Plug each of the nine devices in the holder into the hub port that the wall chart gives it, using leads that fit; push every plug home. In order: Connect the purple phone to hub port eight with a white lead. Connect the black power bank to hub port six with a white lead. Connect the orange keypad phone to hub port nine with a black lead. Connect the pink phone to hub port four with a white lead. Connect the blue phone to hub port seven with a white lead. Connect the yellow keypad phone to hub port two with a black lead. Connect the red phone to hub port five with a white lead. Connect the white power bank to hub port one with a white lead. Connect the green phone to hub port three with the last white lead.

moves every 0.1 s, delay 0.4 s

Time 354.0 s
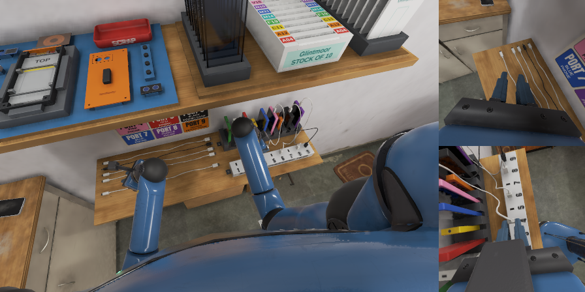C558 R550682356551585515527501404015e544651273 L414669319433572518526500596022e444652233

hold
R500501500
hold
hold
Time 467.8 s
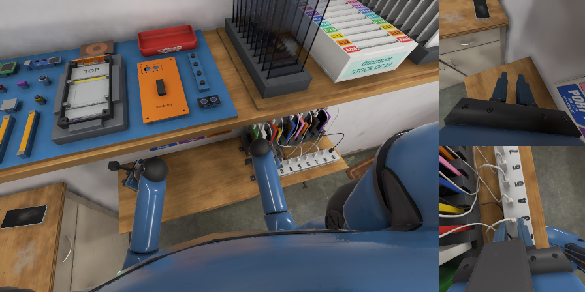C558 R565693345551585515528500404026e548652258 L414669319433572517525500597022e444652233

R481459480509495500500 L494500488
R485467476510495500500 L491499482
R489477475509495500500 L490499480
R493486482507496500500 L492499484
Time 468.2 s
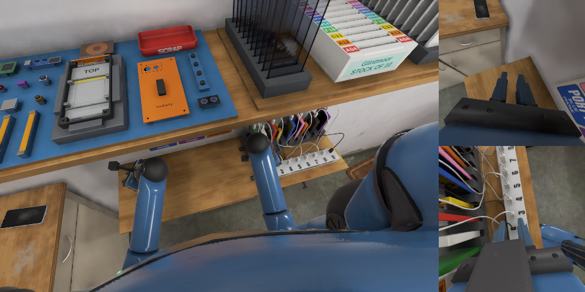C558 R559678342551584518529503404026e549652257 L414669319433572517526500597022e444652232

R497493490504497500500 L495500491
R499497496 L498500498
hold
R500501501500500500500 L500500501
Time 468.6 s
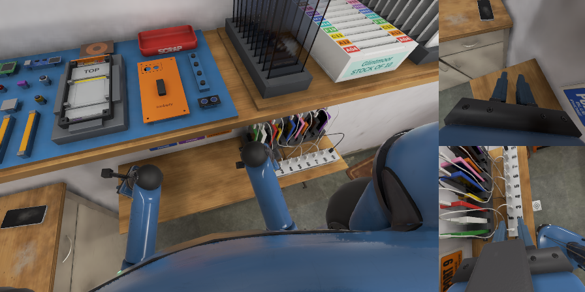C558 R553665332549581533536516408026e555650246 L410669311433572517526500597022e444652225

hold
hold
hold
hold
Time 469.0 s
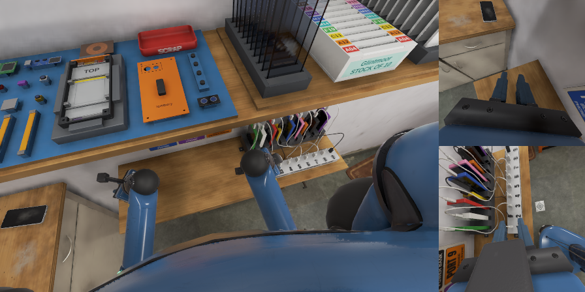C558 R552663330548580536538518409026e557650244 L409669310433572517526500597022e444652224

hold
R500501500
hold
hold
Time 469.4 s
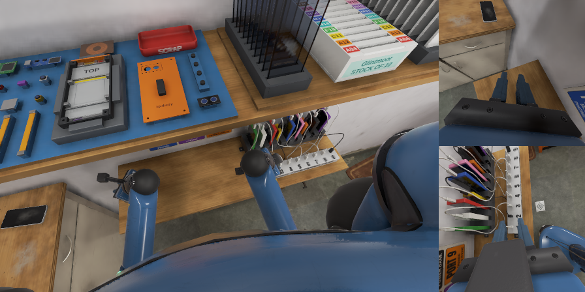C558 R552663330548580536538518409026e557650244 L409669310433572517526500597022e444652224

hold
R500499500500500500540 L500500499500500500540
R500500500500500500540 L500500500500500500540
R500500500500500500540 L500500500500500500540
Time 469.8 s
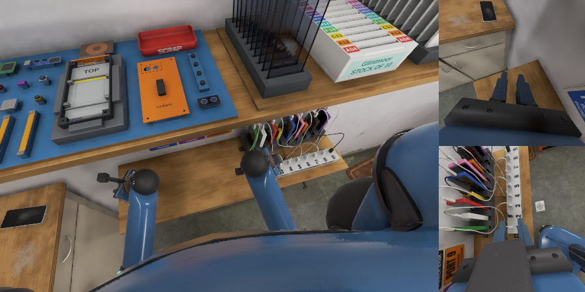C558 R552664330548580536538518409026e557650244 L409669310433572517526500597022e444652224

R500500500500500500540 L500500500500500500540
R500499500500500500540 L500500500500500500540
R500499500500500500537 L500500500500500500540
R500500500 L500499500500500500526
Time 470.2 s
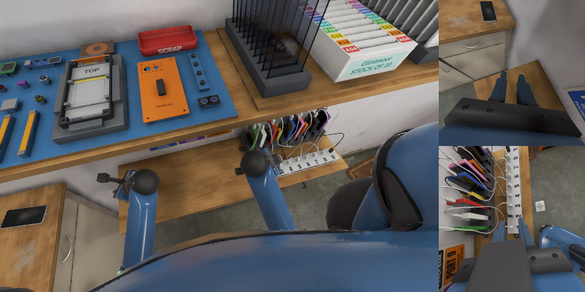C558 R552664330548580536538518409043e557650244 L409669310433572517526500597039e444652224

hold
hold
L500500500
hold
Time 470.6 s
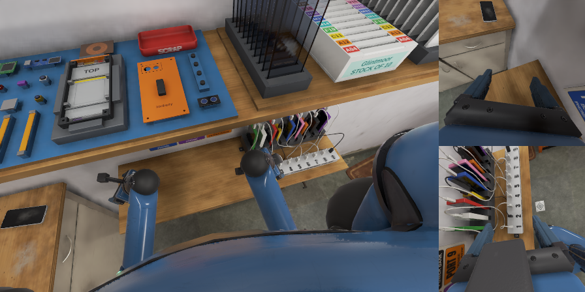C558 R552664330548580536538518409094e557650244 L409669310433572517526500597094e444652224

hold
hold
hold
hold
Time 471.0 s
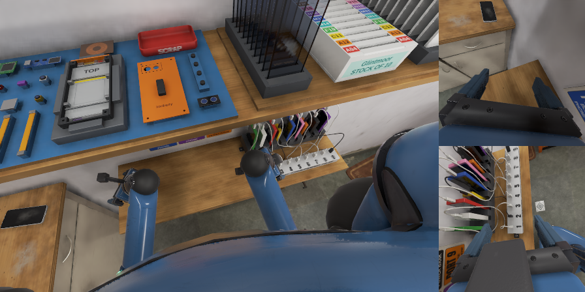C558 R552664330548580536538518409094e557650244 L409669310433572517526500597094e444652224

hold
hold
hold
hold
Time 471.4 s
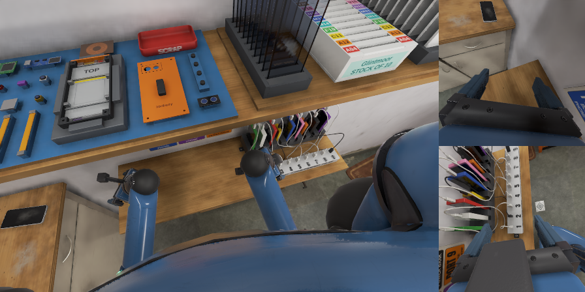C558 R552664330548580536538518409094e557650244 L409669310433572517526500597094e444652224

done
